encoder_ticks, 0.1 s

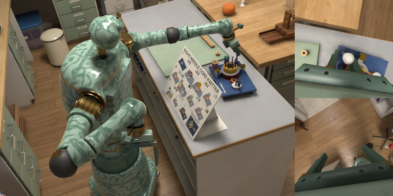R joints 156 77 -124 137 -146 148 -113, 344 -399 284, 10 -41 -91, -96 -26 1, 110. L joints 73 49 -42 55 79 -95 54, 646 545 131, 36 19 -91, 48 -88 1, 32. Torso joints 282. Base. Camera 659 -1030 1241, -27 69 -68, 96 25 -12
3825,2922,634,3601,387,3730,761,110,2882,2600,1565,2675,2944,970,2659,32,282,0,0,2048

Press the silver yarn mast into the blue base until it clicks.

3824,2923,634,3602,386,3730,761,110,2885,2599,1565,2671,2946,967,2658,32,282,0,0,2048
